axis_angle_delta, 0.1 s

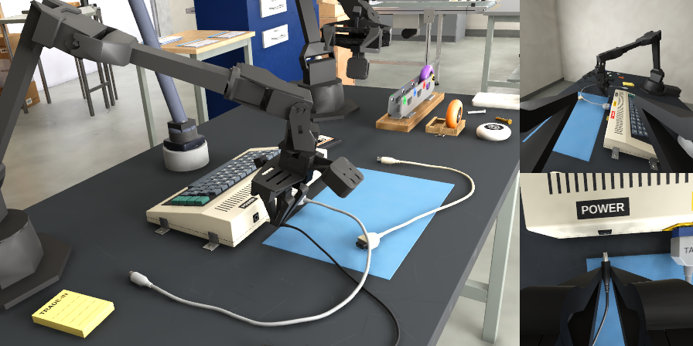R 380 -153 34, -22 -2 -97, -8 100 -1, 9. L 298 201 236, 26 -96 -13, -96 -27 5, 66. Camera 835 -722 442, -60 69 -41, 78 62 -8

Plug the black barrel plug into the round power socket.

right position: -0.7 0.0 0.0; rotation: -0.17 0.18 0.97 0.3; gripper: 0.0
left position: 0.0 0.0 0.0; rotation: -0.69 0.59 0.41 0.1
